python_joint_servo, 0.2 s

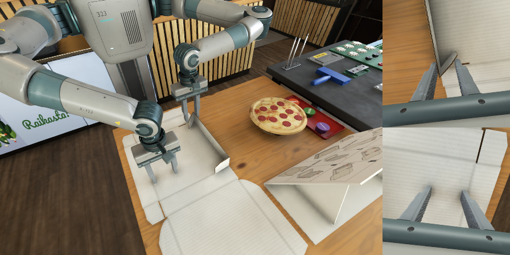R joints 98 17 -120 82 102 -64 62, 671 -91 15, 0 0 -100, -4 -100 0, 65. L joints 82 33 -92 119 -99 88 -96, 502 112 49, 0 0 -100, -4 -100 0, 38. Torso joints 664. Base. Camera 1011 -139 571, -63 30 -72, 49 87 -6
right.servo_j([1.704, 0.298, -2.101, 1.427, 1.782, -1.108, 1.085])
right.gripper.move(0.065)
left.servo_j([1.436, 0.574, -1.605, 2.072, -1.724, 1.531, -1.681])
left.gripper.move(0.038)
torso.move(0.664)
base.move(0.000, 0.000, 0.000)

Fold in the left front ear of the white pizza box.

right.servo_j([1.703, 0.303, -2.103, 1.432, 1.779, -1.105, 1.090])
left.servo_j([1.469, 0.579, -1.581, 2.093, -1.676, 1.555, -1.668])
